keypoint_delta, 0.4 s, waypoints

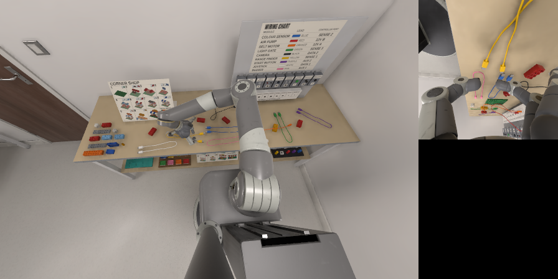R -102 829 471, 42 89 14, -20 -6 98, 28, tips 0 -26 158, 30 124 157, 0 24 160, -30 125 157. Base. Head -4 62. Camera 925, 0 88 47, 100 0 0

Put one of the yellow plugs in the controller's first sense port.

R529591504500500501495499509t500500500i500501500m500500500r500500500 B500500500 E501500
